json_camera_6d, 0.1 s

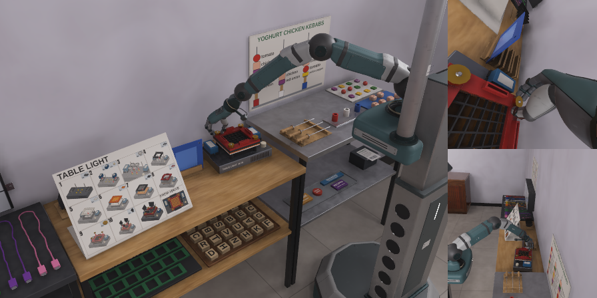R -28 -76 1810, 2 64 77, -99 10 -6, 23, tips 15 28 124, 24 66 125, 6 66 125. Base. Camera 1033, -3 -84 -54
{"arm": {"position": [-0.028, -0.076, 1.810], "rotation": [0.112, 0.761, -0.639, -0.993, 0.099, -0.057], "gripper": 0.023, "thumb": [0.015, 0.028, 0.124], "index": [0.024, 0.066, 0.125], "middle": [0.006, 0.066, 0.125]}, "base": [0.000, 0.000, 0.000]}

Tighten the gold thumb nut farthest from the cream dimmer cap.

{"arm": {"position": [-0.028, -0.076, 1.809], "rotation": [0.112, 0.761, -0.640, -0.993, 0.099, -0.057], "gripper": 0.016, "thumb": [0.015, 0.032, 0.124], "index": [0.024, 0.061, 0.125], "middle": [0.006, 0.062, 0.125]}, "base": [0.000, 0.000, 0.000]}
